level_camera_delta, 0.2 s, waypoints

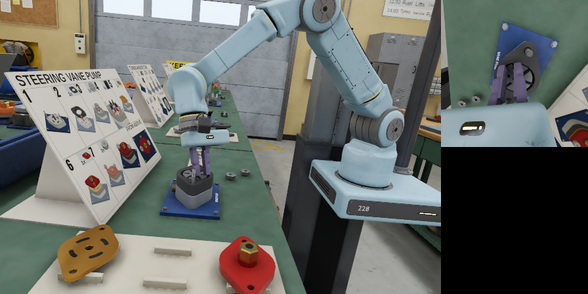R -26 231 602, 20 92 -35, -87 0 -49, 13. Camera 312, 3 28 96, 100 -9 0

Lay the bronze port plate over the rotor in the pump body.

R498495499500501500500
